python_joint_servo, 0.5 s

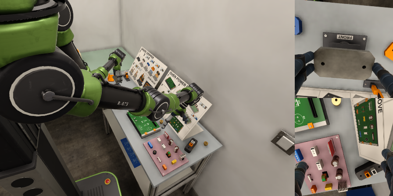R joints -21 46 32 15 -116 23, 594 9 138, 0 0 -100, 100 0 0, 126, tips 0 -75 146, 12 74 147, -12 74 147. L joints 45 10 89 -31 -75 -126, 392 605 127, -1 -1 -100, -12 99 -1, 100, tips 0 58 146, 12 -59 147, -12 -59 147. Torso joints 808. Base. Camera 162 -484 847, 33 69 -64, 92 -38 7
right.servo_j([-0.374, 0.809, 0.559, 0.263, -2.017, 0.408])
right.gripper.move(0.126)
right.move_thumb(0.000, -0.075, 0.146)
right.move_index(0.012, 0.074, 0.147)
right.move_middle(-0.012, 0.074, 0.147)
left.servo_j([0.780, 0.179, 1.545, -0.546, -1.303, -2.204])
left.gripper.move(0.100)
left.move_thumb(0.000, 0.058, 0.146)
left.move_index(0.012, -0.059, 0.147)
left.move_middle(-0.012, -0.059, 0.147)
torso.move(0.808)
base.move(0.000, 0.000, 0.000)

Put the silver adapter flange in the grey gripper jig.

left.servo_j([0.779, 0.179, 1.491, -0.555, -1.258, -2.173])
left.gripper.move(0.085)
left.move_thumb(0.000, 0.051, 0.147)
left.move_index(0.012, -0.052, 0.148)
left.move_middle(-0.012, -0.052, 0.148)
